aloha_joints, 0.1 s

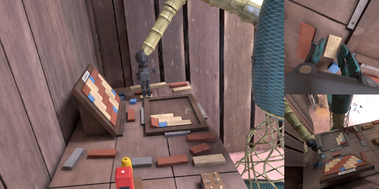R joints 119 33 23 99 -64 -41 21, 744 -314 46, -1 0 -100, -31 95 1, 47. Torso joints 661. Base. Camera 408 970 642, 25 -87 -42, -97 -23 -10
[2.072, 0.581, 0.404, 1.735, -1.111, -0.716, 0.361, 0.42, 0.661, 0.000, 0.000, 0.000]

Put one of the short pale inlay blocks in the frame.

[2.054, 0.573, 0.397, 1.729, -1.118, -0.695, 0.366, 0.42, 0.661, 0.000, 0.000, 0.000]
